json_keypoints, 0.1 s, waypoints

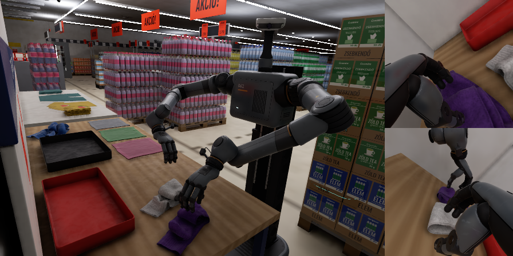R 508 -126 101, 7 33 -94, 18 92 34, 50, tips 17 13 123, 27 80 125, 6 80 125, -16 80 121. L 598 153 71, 21 4 -98, -97 -15 -21, 56, tips 17 -11 124, 27 -83 125, 6 -83 125, -16 -83 121. Base. Camera 1026 654 537, -61 -74 -29, -78 63 4
{"right": {"points": [499.8, -165.9, 214.4, 501.2, -158.7, 89.6, 514.0, -93.9, 113.2], "thumb": [16.6, 13.4, 123.3], "index": [26.6, 79.8, 124.6], "middle": [5.6, 80.2, 124.6], "ring": [-15.5, 80.0, 120.9]}, "left": {"points": [573.3, 148.5, 188.6, 561.4, 147.1, 63.4, 634.4, 158.8, 79.1], "thumb": [17.0, -10.7, 123.8], "index": [26.8, -82.9, 124.8], "middle": [5.6, -82.6, 124.9], "ring": [-15.8, -82.9, 120.7]}, "base": [0.0, 0.0, 0.000]}

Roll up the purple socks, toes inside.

{"right": {"points": [500.4, -167.2, 214.4, 501.3, -158.7, 89.7, 514.3, -93.9, 114.0], "thumb": [16.6, 13.1, 123.3], "index": [26.2, 80.1, 124.6], "middle": [5.6, 80.3, 124.6], "ring": [-15.2, 80.2, 120.9]}, "left": {"points": [572.2, 149.0, 187.0, 562.5, 148.1, 61.5, 636.0, 156.6, 78.8], "thumb": [17.1, -10.3, 123.8], "index": [26.8, -83.1, 124.8], "middle": [5.6, -83.2, 124.9], "ring": [-15.7, -83.0, 120.7]}}
